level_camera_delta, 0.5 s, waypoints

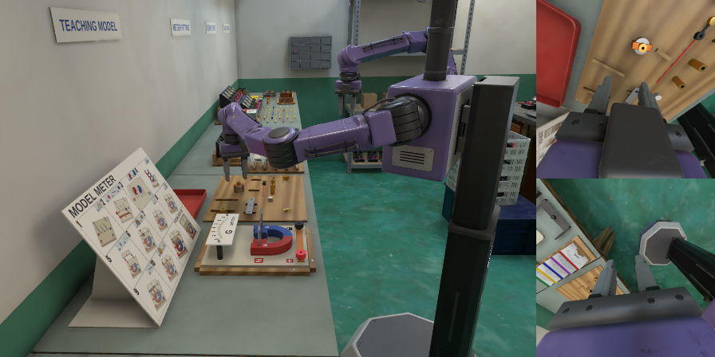R 307 314 1566, 0 100 0, 93 0 -37, 35. L -121 472 1282, 0 100 0, 96 0 28, 50. Base. Camera 558, -1 35 94, 100 2 0

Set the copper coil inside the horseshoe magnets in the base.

R500500500500500500500 L501514561501494501500
